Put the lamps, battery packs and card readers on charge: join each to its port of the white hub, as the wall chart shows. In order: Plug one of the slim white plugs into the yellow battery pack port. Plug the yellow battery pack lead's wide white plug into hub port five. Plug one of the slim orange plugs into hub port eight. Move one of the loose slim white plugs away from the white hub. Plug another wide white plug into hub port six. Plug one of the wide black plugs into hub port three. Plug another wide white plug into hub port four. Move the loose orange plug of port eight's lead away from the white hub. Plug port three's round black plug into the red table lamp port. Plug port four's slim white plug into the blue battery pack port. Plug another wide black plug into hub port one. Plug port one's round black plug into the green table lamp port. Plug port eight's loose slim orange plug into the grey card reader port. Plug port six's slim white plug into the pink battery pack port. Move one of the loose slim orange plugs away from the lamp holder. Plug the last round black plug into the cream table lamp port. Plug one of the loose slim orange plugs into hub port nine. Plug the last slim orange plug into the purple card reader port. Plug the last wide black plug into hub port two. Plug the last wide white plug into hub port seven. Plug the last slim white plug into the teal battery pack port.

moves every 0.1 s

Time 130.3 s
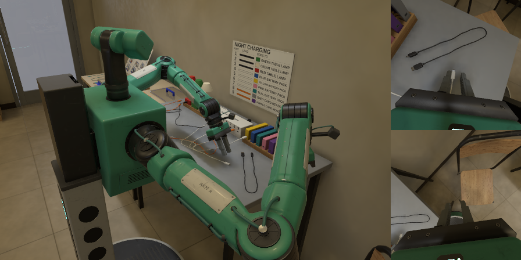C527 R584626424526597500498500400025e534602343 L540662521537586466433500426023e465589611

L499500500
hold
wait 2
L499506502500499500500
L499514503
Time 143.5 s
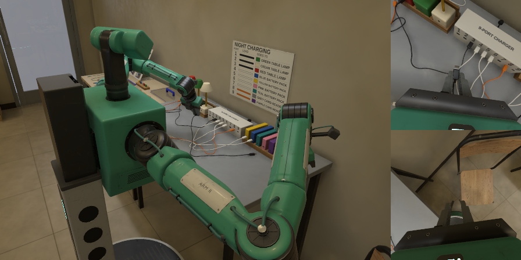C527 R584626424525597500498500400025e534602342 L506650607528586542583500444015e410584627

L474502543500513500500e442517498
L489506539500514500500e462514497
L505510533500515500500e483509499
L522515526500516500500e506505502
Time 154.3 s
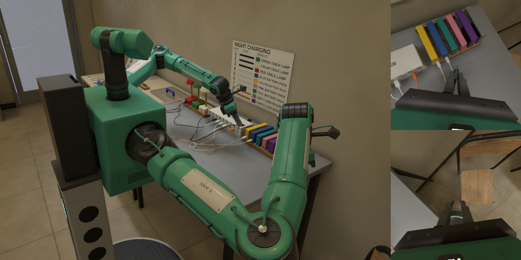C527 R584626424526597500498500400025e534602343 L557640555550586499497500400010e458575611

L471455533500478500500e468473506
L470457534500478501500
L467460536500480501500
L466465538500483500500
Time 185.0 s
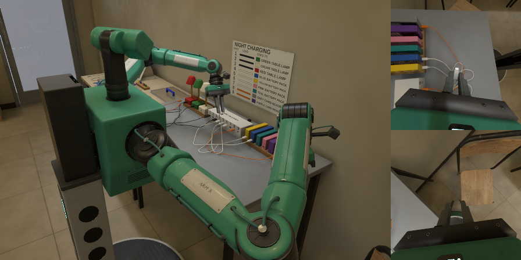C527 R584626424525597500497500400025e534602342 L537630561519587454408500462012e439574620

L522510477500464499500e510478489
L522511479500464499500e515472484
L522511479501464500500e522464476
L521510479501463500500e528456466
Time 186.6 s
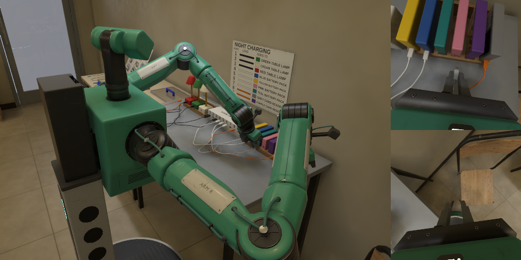C527 R584626424526597500497500400025e534602343 L577664537542587526553500415012e491565571

L504507503e504518507
L501503503e502514507
Le501508504
hold
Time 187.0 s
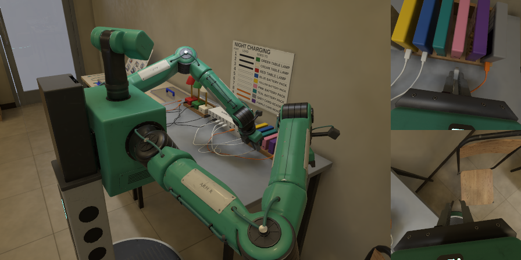C527 R584626424526597500498500400025e534602343 L578666538542587526553500415012e492570574

hold
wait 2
L501500504500499499500
L504501508
L506502511
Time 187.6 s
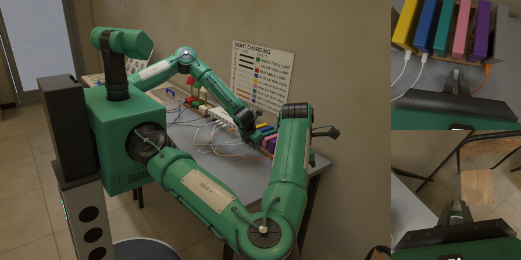C527 R584626424526597500497500400025e534602343 L579666540543586527554500416012e492571574

L507502511
L507501509
L506499507
L506498505
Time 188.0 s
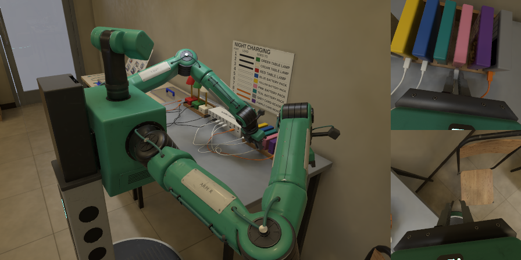C527 R584626424526597500497500400025e534602343 L583667543543586527553500415012e492574575

L506499505
L507499506
L509499507
L508500507
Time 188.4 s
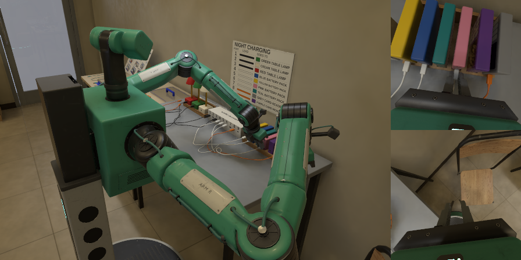C527 R583626424526597500497500400025e534602343 L585667544542587526553500415012e492575576

L506500506
hold
hold
hold
L503499503e501498497
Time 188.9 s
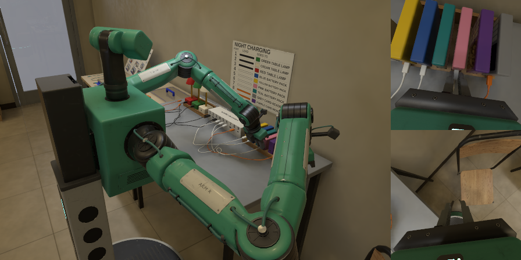C527 R583626424526597500497500400025e534602343 L585667544541587526553500415012e493576576

L499499501e500495497
L498499500
L497499499
L497499499
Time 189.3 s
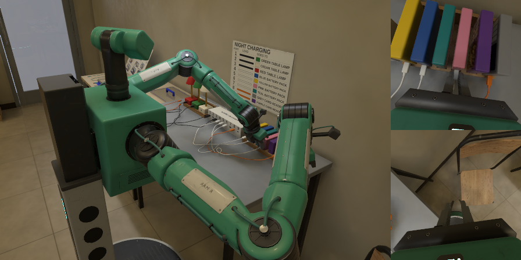C527 R584626424525597500497500400025e534602343 L585667544543586527554499416012e492574575

hold
L497499499
hold
hold
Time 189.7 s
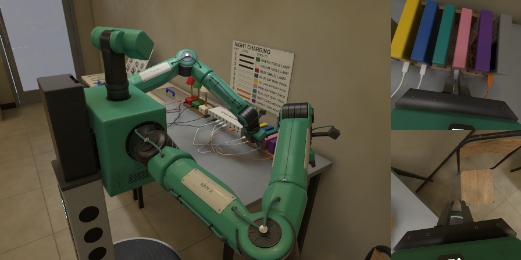C527 R584626424526597500497500400025e534602343 L584667544543586527554499416012e492574575

hold
hold
L498499500499500500510
L498499500499500500507
hold
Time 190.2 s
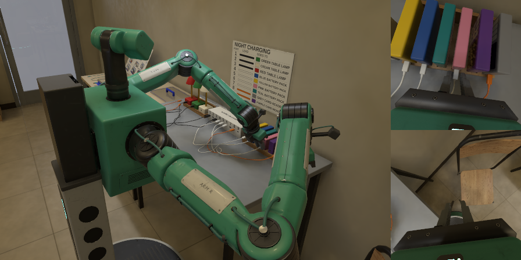C527 R584626424526597500497500400025e534602343 L584667544543586526553499416020e492574575

L498496500
L497492500
L494486501500499500500
L489481504
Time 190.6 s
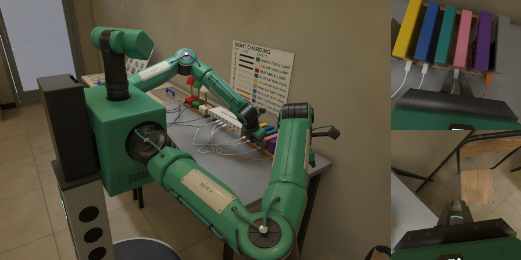C527 R584626424525597500497500400025e534602343 L583664544543587526554499416019e491572576

L482479512500498500500e486482510
L474482523501497500500
L468488536501495499500
L464495545500494499500e469498537
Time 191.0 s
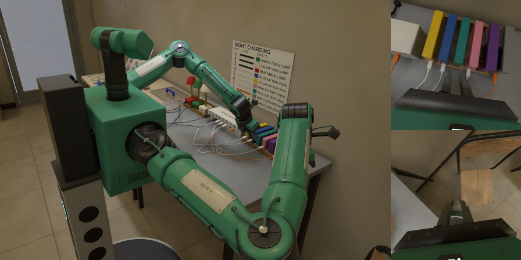C527 R584626424526597500498500400025e534602343 L574657553542586529557499418019e483565584

L461499551500493500500e464504542
L460500553501493500500e462506541
L460500552501493499500e460508538
L460500552501493499500e455516541
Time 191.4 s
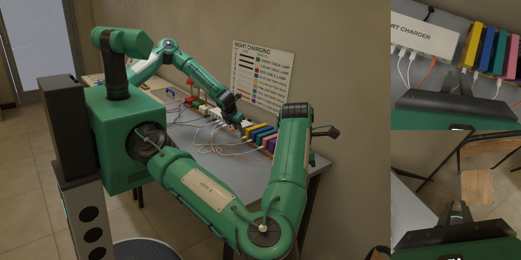C527 R584626424526597500498500400025e534602343 L559657575540585533565499424019e467566601

L459500553501493500500
L460500553500493500503
L460500553501493500500e453513527
L460500552501493499500e449524528
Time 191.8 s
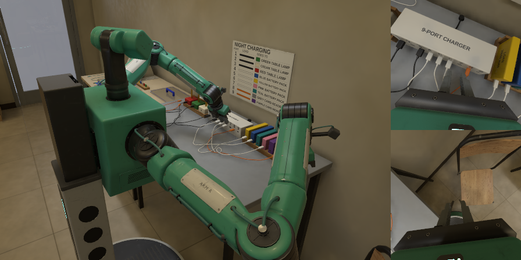C527 R584626424526597500498500400025e534602342 L543658598537585538572499431022e447572616

L460501552501493499500
L460501554501493500500
L460500552501493500500e451518514
L460500552501493500500e450520512
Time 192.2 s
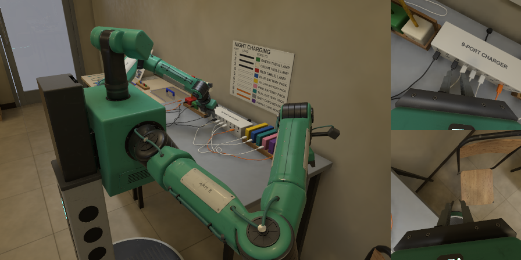C527 R584626424525597500498500400025e534602342 L528658620534584542579499438022e425580625

L460500552501493500500e455515507
L460500553501493499500e456511504
L460500552501493499500e459510501
L460500552501493500500e461519501
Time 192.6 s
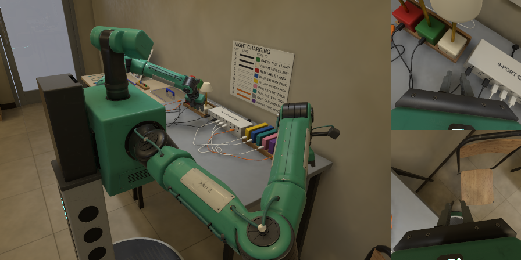C527 R583626424526597500498500400025e534602342 L512659643530584546584499446022e406586628

L460500552501493500500e463518499
L460500553501493500503
L461500552501493500500
L460500552501493500500
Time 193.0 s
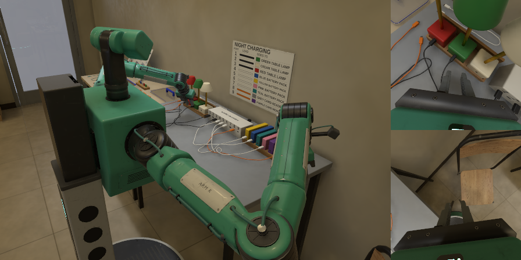C527 R583626424526597500497500400025e534602343 L496659665526583549589499455025e392592627

L460501551501493500500e479507496
L461501551502494499500e483503496
L465502546502494499500
L470504538501495500500
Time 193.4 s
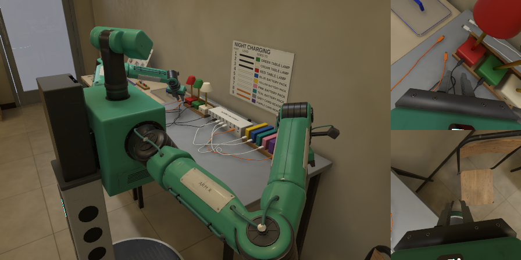C527 R583626424526597500497500400025e534602343 L481660687522582553593499463025e384594626

L478506527501496500500
L487507517
L494505508500499500500
hold
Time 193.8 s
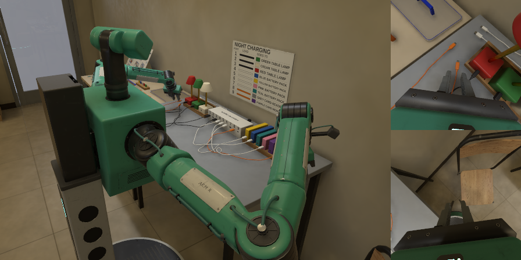C527 R583626424526597500497500400025e534602343 L475663696520582554594499466025e383596626

L499500499
hold
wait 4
L500498498
hold
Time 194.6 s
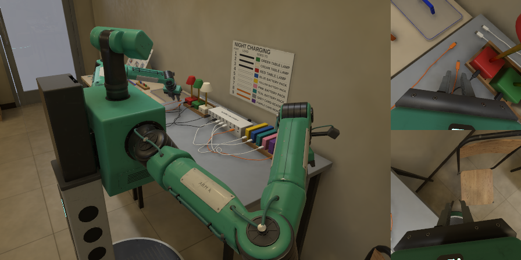C527 R583626424526597500497500400025e534602343 L475663695520582554594500466025e383596626

hold
L500499499
hold
L500499499501500500497
L501502502501500500497
L503506505
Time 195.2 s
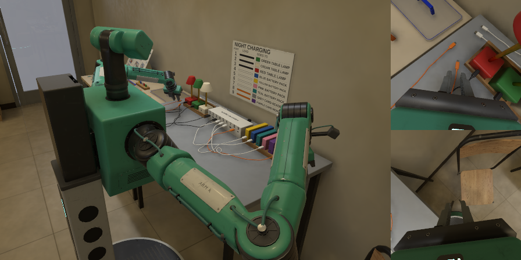C527 R583626424526597500497500400025e534602343 L476663695520582554594500467022e383596626

L506512509
L508516513500499500500
L507519515
L505518514
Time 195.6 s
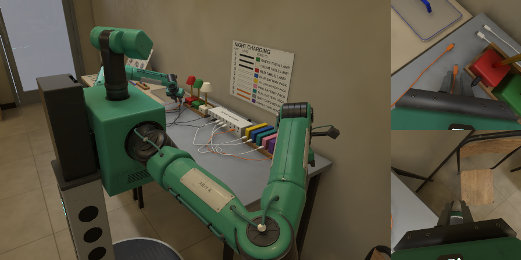C527 R584626424526597500497500400025e534602343 L479670701519582554595500467022e390597627

L502515510e515502503
L501511505e511501502
L500506501
hold
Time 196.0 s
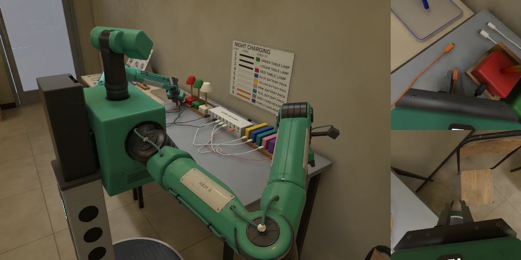C527 R583626424526597500498500400025e534602343 L480675704519582555595500467022e394598628

L499501500
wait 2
L499500500
L499499500500500501478
hold
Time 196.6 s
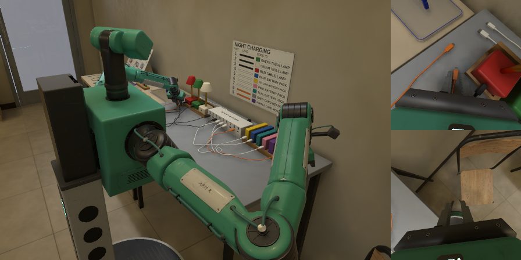C527 R583626424526597500497500400025e534602343 L480675704519582554595500467012e394598628

hold
hold
L498498499
L497494495500501500500
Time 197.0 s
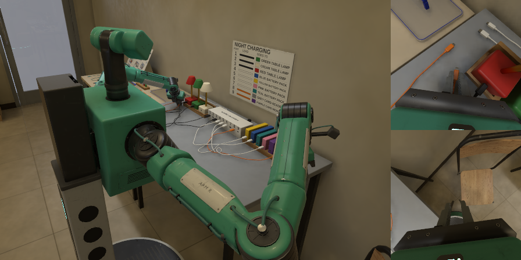C527 R583626424526597500497500400025e534602343 L480675703518582555594501467012e394598628

L496487490
L494477484500504499500
L493469479500509499500
L490468476500516500500
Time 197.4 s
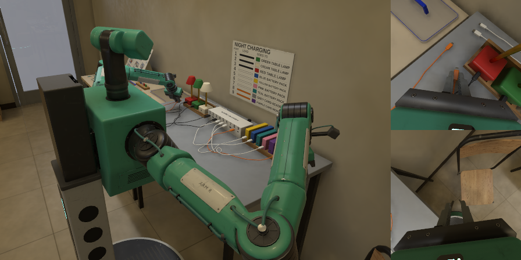C527 R583626424526597500498500400025e534602343 L477665697524581553591500459012e385597626

L491471473500523500500
L492481470500529500500
L494489467499534500500
L495495465499537500500
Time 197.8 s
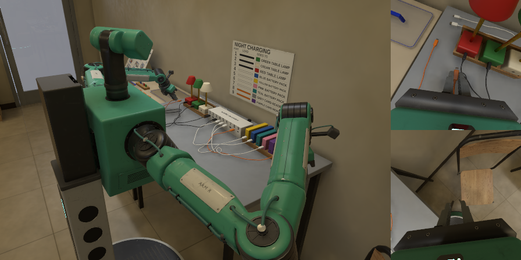C527 R583626424526597500497500400025e534602343 L474658684543582538566500425012e369600621

L494498463499538500500
L493502461500538500500
L492504459500539500500
L490507457499539500500
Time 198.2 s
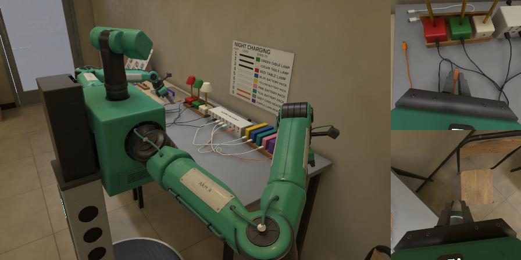C527 R583626424526597500497500400025e534602343 L470660668556582511517501401012e359604616

L488509456499539500500
L488509456499539500500
L487510457499538500500
L487511461499534500500
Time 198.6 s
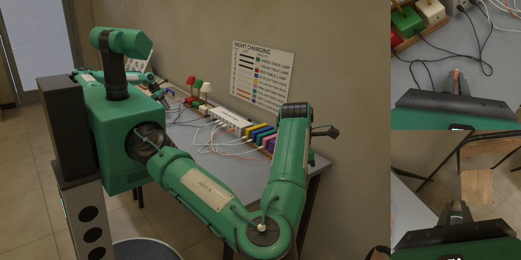C527 R583626424526597500497500400025e534602343 L465664651554582481464501407012e356605614

L488513465499530500500
L491516475499522500500
L494519485500514500500
L497520493500507501500
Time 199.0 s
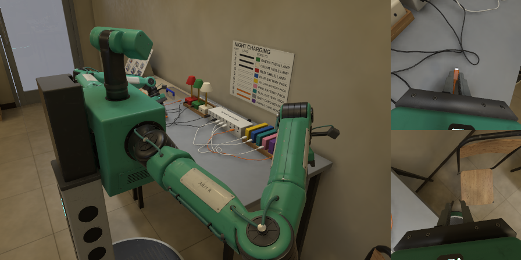C527 R583626424526597500497500400025e534602343 L461671642546582466440501420012e357605615

L499517497
L499511499
L499505499
hold
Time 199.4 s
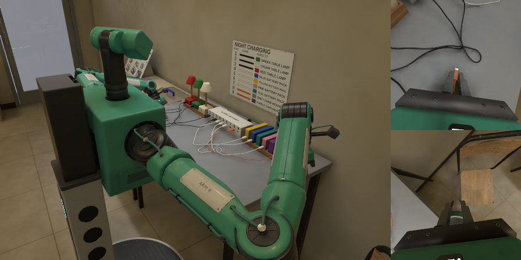C527 R583626424526597500498500400025e534602343 L461675642545582466439500421012e358605616

hold
hold
L499499500500500500510
L499499500500500500507
hold
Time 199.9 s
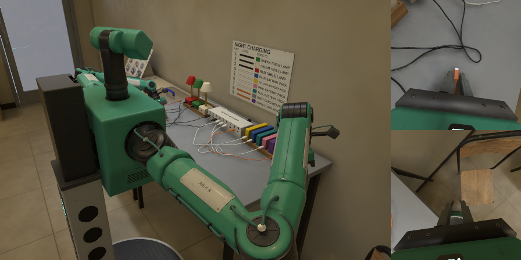C527 R583626424526597500497500400025e534602343 L461675642545582466439500421019e358605616

L500499499
L499496499
L498490500
L496480502
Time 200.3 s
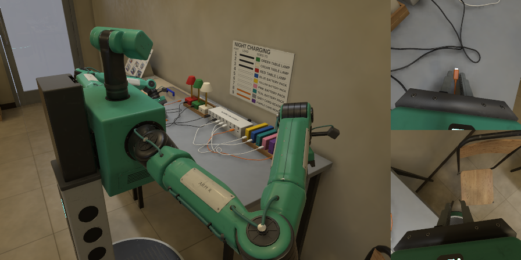C527 R583626424526597500497500400025e534602343 L461673642545582466439500421019e358605615

L494471503
L490465502
L485463500
L480466495500500500504
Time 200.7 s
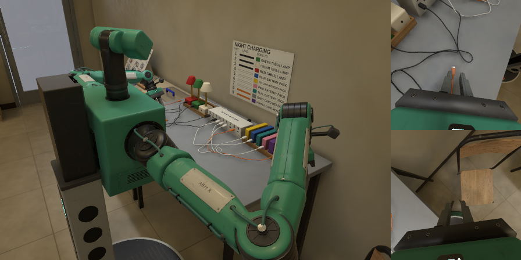C527 R583626424526597500497500400025e534602343 L456659643545582466439500420020e353605613

L475471489
L475477485
L478483485
L484489488e486508487
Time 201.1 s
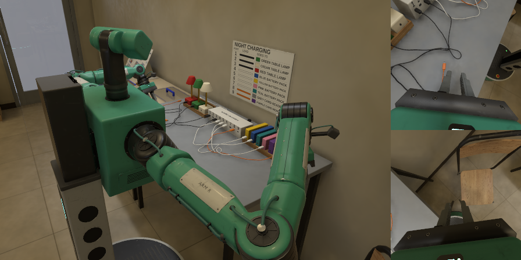C527 R583626424526597500497500400025e534602343 L446650638545582466439500420023e344608606

L490494493
L496497497500500500503
L498499498
hold
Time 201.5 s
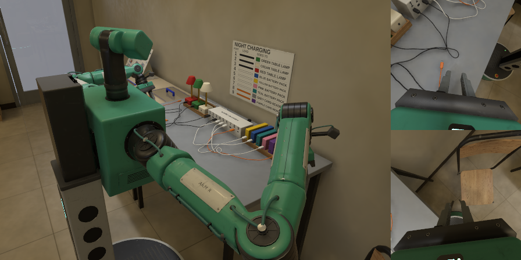C527 R583626424526597500497500400025e534602343 L444650637545582466440500420026e342610604

hold
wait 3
B499503497
B498512488
B495526474
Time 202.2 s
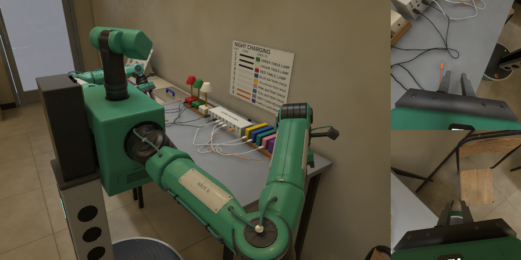C527 R582626423525597499496500400025e531602343 L446649637545582465438500421026e342610606

B493540461
B491551450
B491558443
B491562438
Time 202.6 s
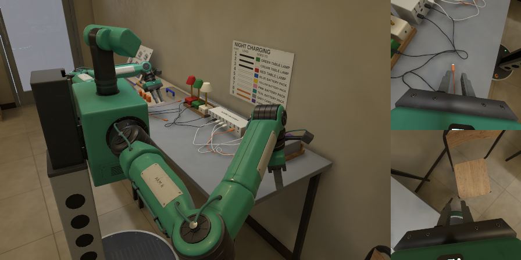C527 R561626418525597496483500401025e501602345 L455650649540582460428500430026e349610631

B491564436
B490561439
B491555445
B492546453
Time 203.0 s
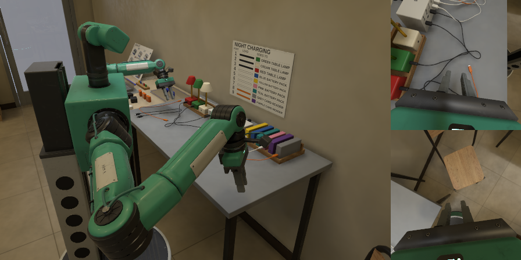C527 R534625415524597491466500406025e462602353 L470650661532582453417500444026e362609662

B494534465
B496520479
hold
hold
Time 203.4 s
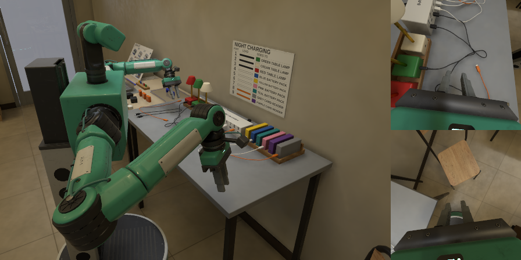C527 R523626415524597490459500409025e447602358 L477650665529582451414500450026e369609674

hold
hold
hold
R499499500 L493500499500504500500
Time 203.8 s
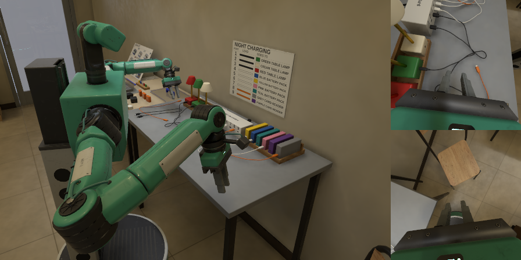C527 R524626415523597490459500409025e447602358 L477650665529582451414500450026e369610673

L486501497500510500500
L474502496501518500500
L463504496501525501500
L454505495501532501500
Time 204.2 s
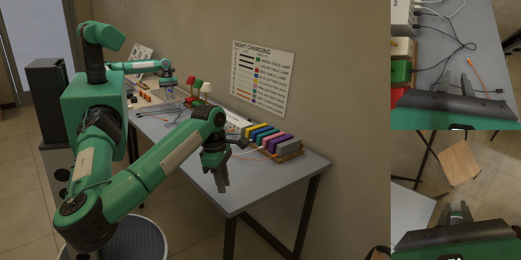C527 R524626415523597490459500409025e447602358 L467651664517583447404501471026e367610672

L449506495502536500500e490505495
L447506495502538500500
L446506496502538500500
L446506497502538501500e485495493
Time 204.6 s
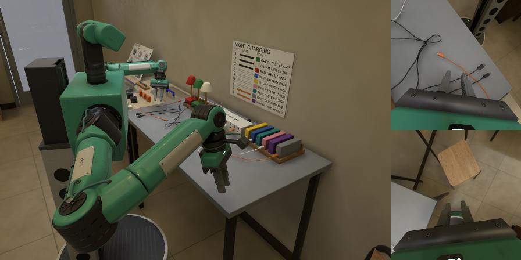C527 R524626415523597490459500409025e447602358 L446654662489585448403501523026e361611670

L446506498502538500497e480484491
L448506498501538500500e480476491
Re501500500 L450507499501536500500e479472488
L458509499501531500500e483472489
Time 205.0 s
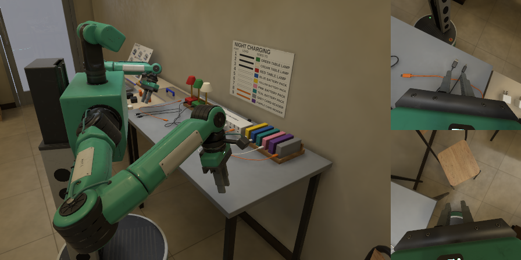C527 R524626415523597490459500409025e447602358 L424657662465586463428501569023e352603666

L466512500501525499500e485473489
L478513500501516499500e492480493
L488512500500509500500e496488497
L496508499e500494500
